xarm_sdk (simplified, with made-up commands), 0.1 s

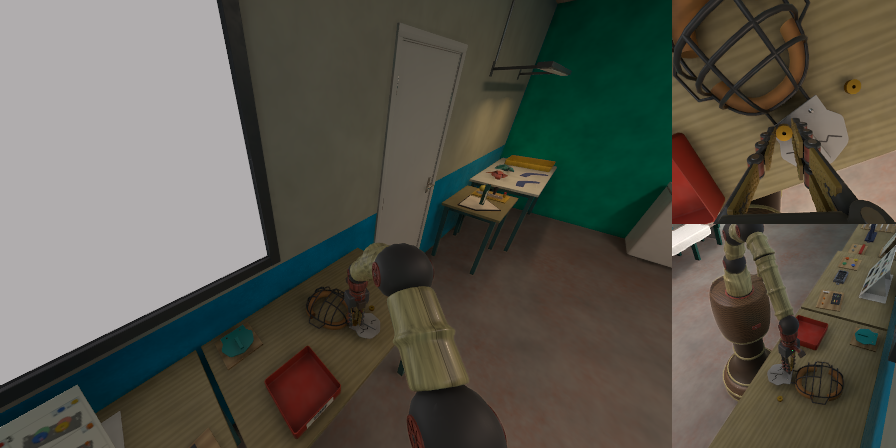R 648 -61 911, 0 0 -100, 16 -99 0, 24. Base. Camera 67 169 1770, 83 -21 -51, -24 -97 0
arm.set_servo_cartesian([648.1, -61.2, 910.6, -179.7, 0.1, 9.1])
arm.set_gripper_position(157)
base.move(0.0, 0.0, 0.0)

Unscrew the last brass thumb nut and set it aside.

arm.set_servo_cartesian([648.3, -60.8, 910.9, -179.7, 0.1, 9.2])
arm.set_gripper_position(140)
base.move(0.1, 0.0, 0.0)
